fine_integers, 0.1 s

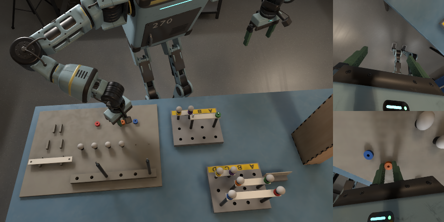R 343 -361 23, -1 1 -100, 41 -91 -1, 21. L 332 300 229, 0 0 -100, 0 -100 0, 110. Base. Camera 881 -406 923, -47 23 -85, 44 90 0
34330,-36069,2261,-30586,-6632,74,2085,33167,29976,22879,31408,11,16,11000,0,0,0

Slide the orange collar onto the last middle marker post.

34329,-36069,3561,-30590,-6628,67,12,33160,29974,22880,31407,11,17,11000,0,17,0
